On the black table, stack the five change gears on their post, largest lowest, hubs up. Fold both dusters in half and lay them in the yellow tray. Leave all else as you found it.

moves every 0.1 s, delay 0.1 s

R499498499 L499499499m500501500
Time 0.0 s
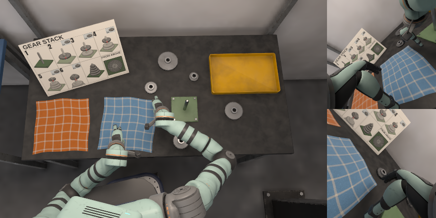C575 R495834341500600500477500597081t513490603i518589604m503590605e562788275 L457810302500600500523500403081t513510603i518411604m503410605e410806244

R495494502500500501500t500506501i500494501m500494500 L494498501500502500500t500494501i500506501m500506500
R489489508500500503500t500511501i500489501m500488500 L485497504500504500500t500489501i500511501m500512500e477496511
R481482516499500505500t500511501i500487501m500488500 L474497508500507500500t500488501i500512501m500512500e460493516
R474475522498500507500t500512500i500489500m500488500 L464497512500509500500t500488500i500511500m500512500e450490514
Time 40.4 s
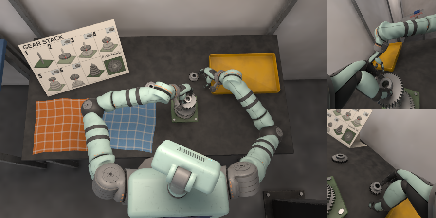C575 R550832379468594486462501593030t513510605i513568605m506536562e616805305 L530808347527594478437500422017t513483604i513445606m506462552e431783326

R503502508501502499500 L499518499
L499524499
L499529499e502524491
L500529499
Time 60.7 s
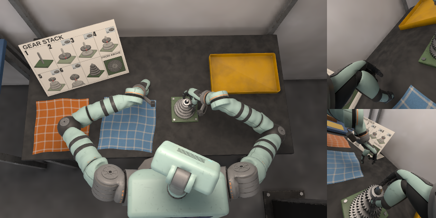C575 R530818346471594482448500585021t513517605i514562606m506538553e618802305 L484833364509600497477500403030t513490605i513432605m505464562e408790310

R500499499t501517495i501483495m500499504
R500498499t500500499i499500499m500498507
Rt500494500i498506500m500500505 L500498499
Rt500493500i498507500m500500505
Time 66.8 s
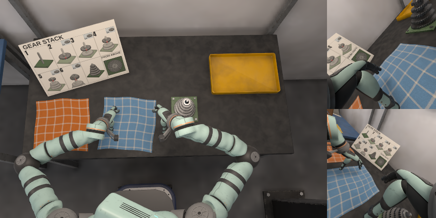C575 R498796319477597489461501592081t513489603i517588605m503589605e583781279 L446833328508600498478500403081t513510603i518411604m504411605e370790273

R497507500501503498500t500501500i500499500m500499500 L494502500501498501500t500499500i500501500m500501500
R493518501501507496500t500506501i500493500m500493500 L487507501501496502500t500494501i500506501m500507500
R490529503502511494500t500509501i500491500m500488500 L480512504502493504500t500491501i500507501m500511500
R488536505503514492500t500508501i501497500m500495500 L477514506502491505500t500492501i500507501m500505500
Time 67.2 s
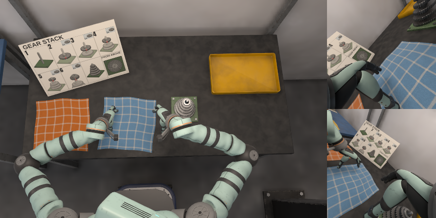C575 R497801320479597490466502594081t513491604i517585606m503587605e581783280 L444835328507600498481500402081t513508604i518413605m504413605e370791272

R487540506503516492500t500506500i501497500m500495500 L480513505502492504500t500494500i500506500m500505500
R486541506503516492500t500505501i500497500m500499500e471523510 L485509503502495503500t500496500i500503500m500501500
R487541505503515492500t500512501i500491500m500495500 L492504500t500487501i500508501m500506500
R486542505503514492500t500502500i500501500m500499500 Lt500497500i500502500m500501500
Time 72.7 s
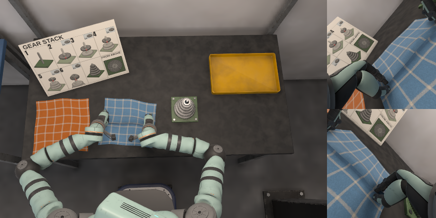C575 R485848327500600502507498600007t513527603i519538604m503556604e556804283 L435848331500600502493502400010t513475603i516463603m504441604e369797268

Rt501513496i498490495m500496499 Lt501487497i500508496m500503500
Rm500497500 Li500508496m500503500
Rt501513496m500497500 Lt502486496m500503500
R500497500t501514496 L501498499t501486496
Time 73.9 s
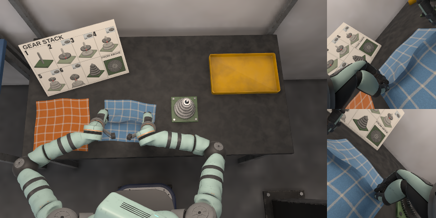C575 R484837327499600502507498600000t511531603i519539604m504548603e556800286 L436838331500600502493502400002t512471603i518463604m504450603e368792270

hold
hold
R500498499 L500498499
hold
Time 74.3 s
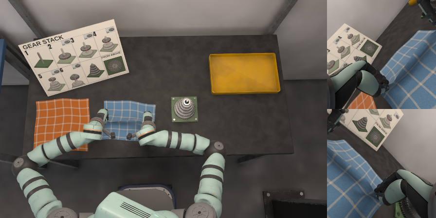C575 R484836327500600502507498600000t510533603i519538604m504548603e556800286 L436836331500600502493502400002t512471603i518463604m504451603e368791270

hold
R500491499 L501491499
R500482499500500499500 L501481499500499501500
R501472499 L500471499
R501465498 L500464499
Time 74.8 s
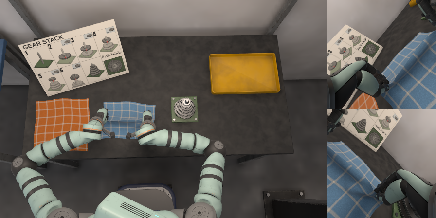C575 R484832327500600502507498600000t509533602i519538604m504548603e555798287 L436832331500600502493502400002t512471603i518463604m504451603e368789271

R500461499 L501461499e498476507
R500460499 L501459499e499474508
R501458499 L501458499
R501457498 L501458499
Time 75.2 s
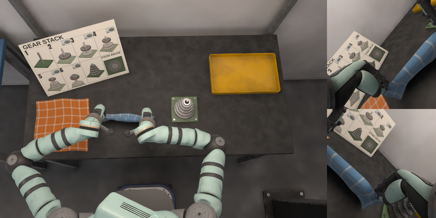C575 R484816327500600502507498600000t509534602i519538604m504548603e554790291 L436816331500600502493502400002t512471603i518463604m504451603e367779274

R500456498 L501457499
R500456499 L500456499
R500456499 L500455499
R501456499 L501455499
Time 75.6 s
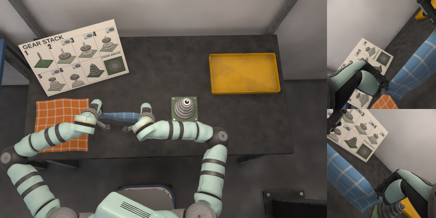C575 R484798327500600502507498600000t509534602i519538604m504548603e554775296 L436798331500600502493502400001t512471603i518463604m504451603e367768276

R501455498e497468503 L501456499
R501457499 L501458499
R500466499 L501465499
R500474499 L500474499
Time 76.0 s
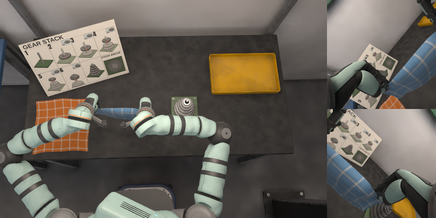C575 R484779327500600502507498600000t509534602i519538604m504548603e553759297 L436779331500600502493502400001t512471603i518463604m504451603e368756277

R500486498 L500486499
hold
R501499499
hold
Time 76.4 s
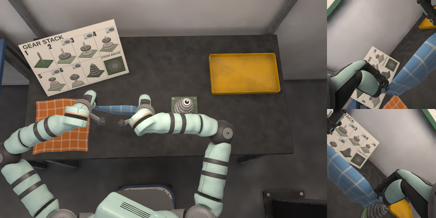C575 R484773327501600502507498600000t509534602i519538604m504548603e553753297 L436773331500600502493502400001t512471603i518463604m504451603e369752277

hold
L501498498
hold
hold
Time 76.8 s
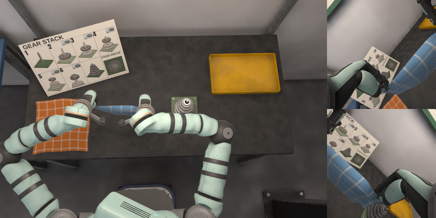C575 R484773327501600502507498600000t509534602i519538604m504548603e553753297 L436773331500600502493502400001t512471603i518463604m504451603e369752277

hold
hold
R501498498 B500499500
B501494500
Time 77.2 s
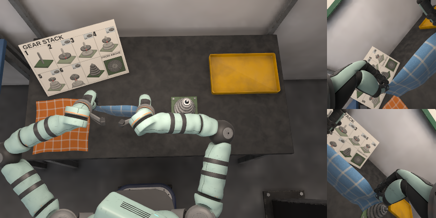C575 R484773327501600502507498600000t509534602i519538604m504548603e553753297 L436773331500600502493502400001t512471603i518463604m504451603e369751277

B503487500
B505478500
B507469499
B509461499
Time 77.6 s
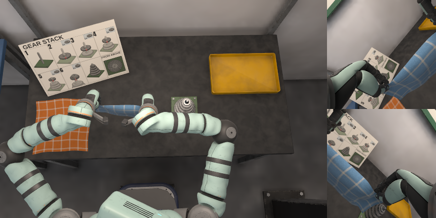C575 R488773328501600502507498600000t509534602i519538604m504548603e559753298 L440773332500600502493502400001t512471603i518463604m504451603e375751279

B511455499
B512449500
B513443500
B513439499
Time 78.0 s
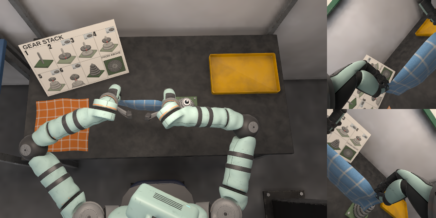C575 R509773333501600502508498600000t509534602i519538604m504548603e578753303 L461773337500600502493502400001t512471603i518463604m504451603e394751284

B514436498
B515434499
R501499499 B516432499
B515432499
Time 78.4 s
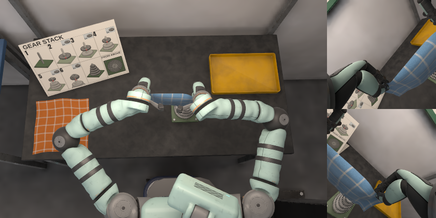C575 R537773340501600502508498600000t509534602i519538604m504548603e606753310 L489773344500600502493502400001t512471603i518463604m504451603e422751292

B515434499
B514436499
B514440499
B513445499
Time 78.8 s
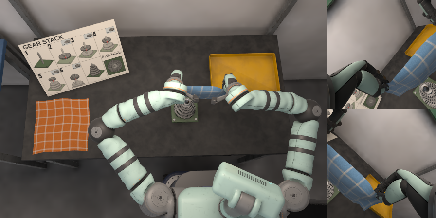C575 R567773348500600502508498600000t509534602i519538604m504548603e635753317 L519773352499600502493502400001t512471603i518463604m504451603e451751299

B511450499
B509456499
B508463500
B507471500
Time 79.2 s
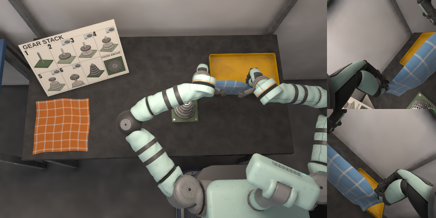C575 R589773354500600502509498600000t509534602i519538604m504548603e657753322 L542773358499600502492502400001t512471603i518463604m504451603e473751305

B505479500
B503488500
hold
hold
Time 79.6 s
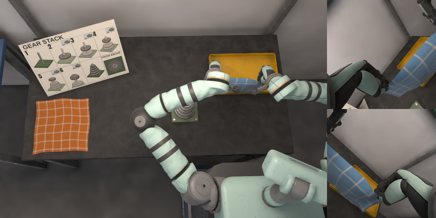C575 R599773356500600502508498600000t509534602i519538604m504548603e667753325 L551773360499600502492502400001t512471603i518463604m504451603e483752307

hold
hold
hold
hold
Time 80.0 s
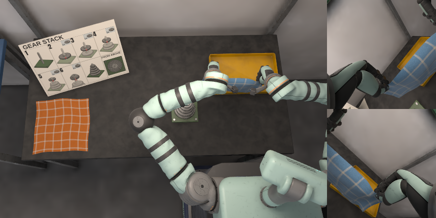C575 R598773356501600502508498600000t509534602i519538604m504548603e667753325 L550773360500600502492502400001t512471603i518463604m504451603e483751308

hold
hold
hold
hold
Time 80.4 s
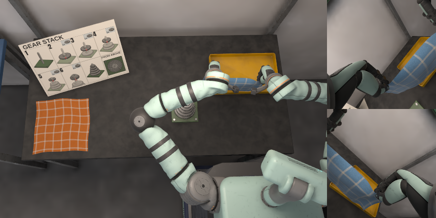C575 R599773356500600502508498600000t509534602i519538604m504548603e667753325 L551773360500600502492502400001t512471603i518463604m504451603e483751308

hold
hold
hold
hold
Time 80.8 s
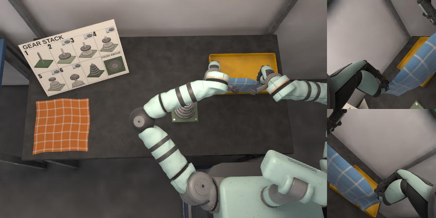C575 R598773356501600502508498600000t509534602i519538604m504548603e667753325 L550773360500600502492502400001t512471603i518463604m504451603e483751308

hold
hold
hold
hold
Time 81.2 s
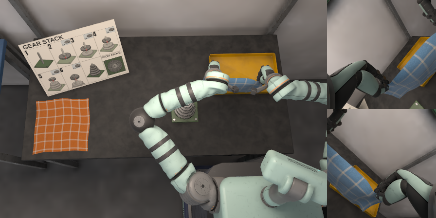C575 R598773356501600502508498600000t509534602i519538604m504548603e667753325 L550773360500600502492502400001t512471603i518463604m504451603e483751308

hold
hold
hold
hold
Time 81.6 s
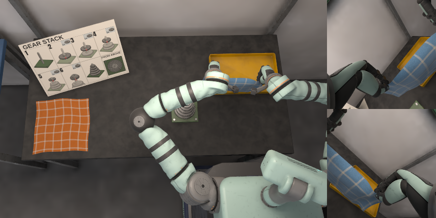C575 R598773356501600502508498600000t509534602i519538604m504548603e667753325 L550773360500600502492502400001t512471603i518463604m504451603e483751308

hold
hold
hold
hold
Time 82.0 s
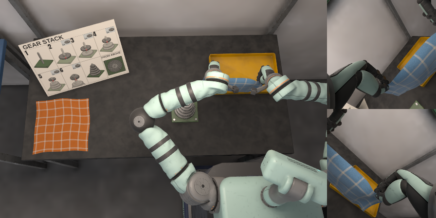C575 R598773356501600502508498600000t509534602i519538604m504548603e667753325 L550773360500600502492502400001t512471603i518463604m504451603e483751308

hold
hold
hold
R510498503503499500500 L510498502503500500500
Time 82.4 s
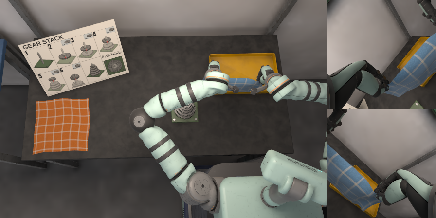C575 R598773356501600502508498600000t509534602i519538604m504548603e667753325 L550773360500600502492502400001t512471603i518463604m504451603e483751308

R521499508506498500500 L521498505506499499500
R534499514508497500500 L533499509508497499500
R542500519510496500500e527540490 L542499513511496500500
R545502523511496500500e526547487 L545501515512496500500
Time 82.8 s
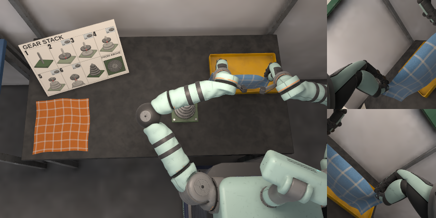C575 R609773361500599511505489599000t509534602i519538604m504548603e674759323 L560773364500599511495511401001t512471603i518463604m504451603e489752312

R543505525512497500500e523546484 L542505517512497500500
R536511527512497499500 L536511522512497499500
R529518530511498499500 L529517526511497499500
R520524533510499499500 L520524529510498499500
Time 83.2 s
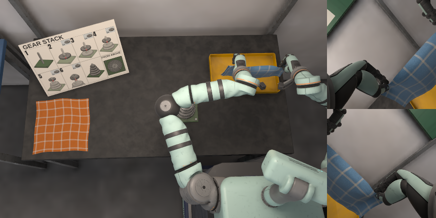C575 R626777374499596527500473596000t509534602i519538604m504548603e684778316 L578777374499596528500528404001t511471603i518463604m504451603e505755320

R511529534509499499500 L512530531509499499500t503487496
R504532533507499500500 L504533532508500500500
R499534532506500500500 L499534532506500500500
R497534531506500500500 L498535532506500500500
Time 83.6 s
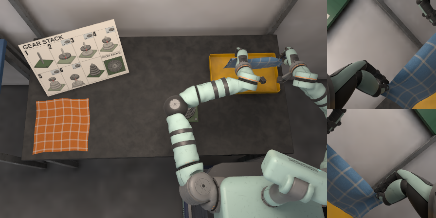C575 R631790390499593538498462593000t509534602i519538604m504548603e686790311 L583790388498592538502538408001t511470603i518462604m504451603e513765323

R497534531506500500500 L498535532506500500500t503487495
R498535531506500501500 L498534532506500500500m500501500e513516500
R497535530506499501500 L497535530505500500500e515514500
R497535524 L497535524504501500500e515516499
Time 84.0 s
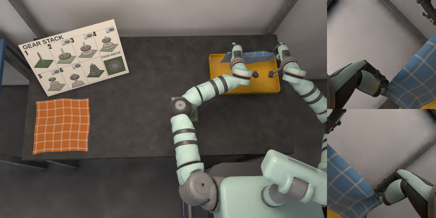C575 R631806404499589545498455589000t509534602i519538604m504548603e682796311 L583805403498589545502545411000t511470603i518462604m504452603e518773323

R498535515502500500500 L498535516e514517498
R497531500499500500500 L498531501499500499500e507516497
R497525487496500501500 L498526487497500499500e499514497
R498521481495500501500 L499522480495500500500
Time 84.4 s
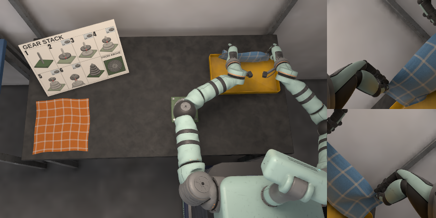C575 R630821408499589546498454589000t509534602i519538604m504548603e678801310 L582820408499589546502546411000t511470603i518462604m504452603e523780323

R499520479495500500500 L499521478494500500500
R500520479494500500500 L499520479494500500500
R499520479494500500500 L499520480494500500500
R499519479494500500500e505506492 L499520480495500500500
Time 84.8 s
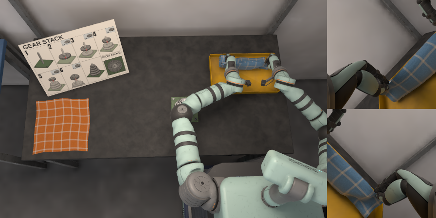C575 R631830399499592538498462592000t509534602i519538604m504548603e681806306 L582830399499592538502538408000t511469603i518462604m504452603e520785321

R499519479494500500500 L499520479495500500500
R500519479495500500500 L499519479494500500500
R500519480495500500500 L500519479494500500500e498508497
R500517480495500499500 L500516479495500500500e498507497
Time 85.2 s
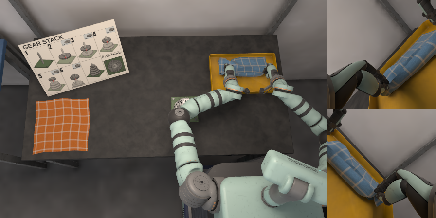C575 R631840390499595531498469595000t509534602i519538604m504548603e683809301 L582840390499595530502530405000t511469603i518462604m504452603e518790319

R500513480496500500500 L500513481496500500500e497507497
R500507485 L500507485e498505497
R500502490499500500500 L499502489
R499499494 L499499494
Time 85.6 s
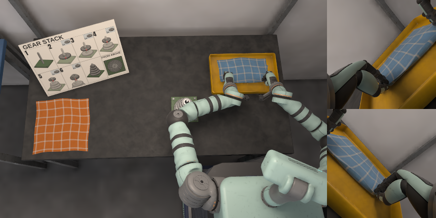C575 R631845383499596526498474596000t509534602i519538604m504548603e685813297 L583845382499596526502526404000t511469603i518462604m504452603e516793317

hold
hold
hold
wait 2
R499497500 L499498498
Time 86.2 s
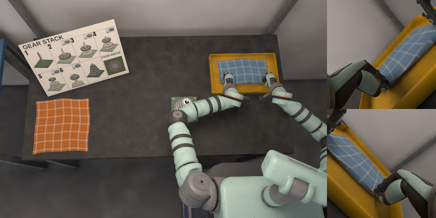C575 R631845382499597526498474597000t509534602i519538604m504548603e685813296 L583845382499597526502526403000t511469603i518462604m504452603e516793317

hold
R499498499
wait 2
Lt503488496
Rt505504498i498497498m500502500 Lt503493498i499503498m500498501
Rt504495501i499509501m500506501 Lt502502500i500490501m500493502
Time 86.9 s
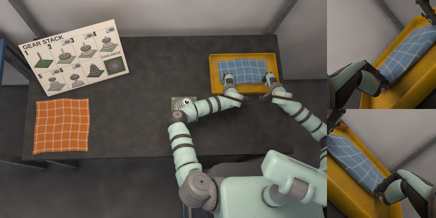C575 R631845383499597526498474597000t509534602i519538604m504548603e685813296 L582845381499597526501526403000t511469603i518462604m504452603e516794317

Rt504488503i501518502m500509502 L499498499t502509501i501482501m500491502
Rt505486503i500517501m500508502 Lt502511501i500483501
Ri500513500 Lt501509501i499487500
Rt500496500i499506500m500502500 Lt500504501i499495500
